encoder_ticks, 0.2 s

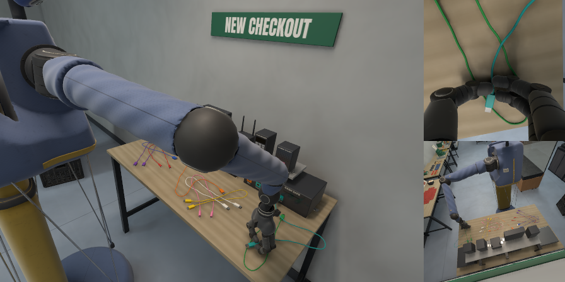R joints 82 87 -116 92 -56 -2 -155, 483 -805 7, 0 0 -100, -35 -94 0, 0, tips 0 -14 158, 15 5 159, -15 12 160. Torso joints 830. Base. Camera -145 -1050 787, 68 58 -45, 67 -74 6
2983,3041,726,3092,1411,2027,280,0,0,-14,158,15,5,159,-15,12,160,830,0,0,2048

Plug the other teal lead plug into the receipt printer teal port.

2989,3048,736,3098,1395,2026,278,0,0,-10,156,15,3,158,-15,7,158,830,0,0,2048
